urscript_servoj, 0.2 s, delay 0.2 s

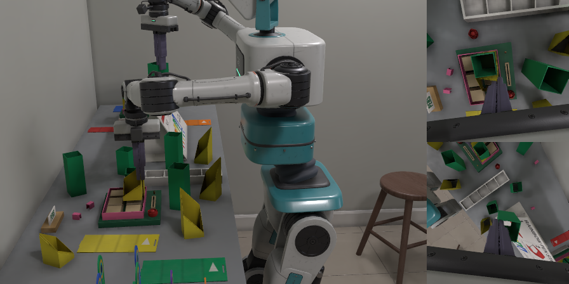R joints 124 61 -91 108 -65 111 5, 379 -299 377, 0 -1 -100, 72 -69 1, 0. L joints 90 12 -101 89 -89 80 -12, 442 4 111, 0 0 -100, -100 -2 0, 0. Torso joints 383. Base. Camera 294 1431 719, -5 -94 -34, -100 6 -2
servoj([2.1559, 1.0632, -1.5950, 1.8780, -1.1389, 1.9423, 0.0813]) # right
rq_move(255) # right
servoj([1.5788, 0.2047, -1.7614, 1.5521, -1.5571, 1.3877, -0.2017]) # left
rq_move(255) # left
set_torso([0.383])
set_base([0.000, 0.000, 0.0000])

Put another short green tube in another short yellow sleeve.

servoj([1.5567, 0.2000, -1.7764, 1.5460, -1.5782, 1.3675, -0.2072]) # left
set_base([0.000, 0.000, -0.0001])
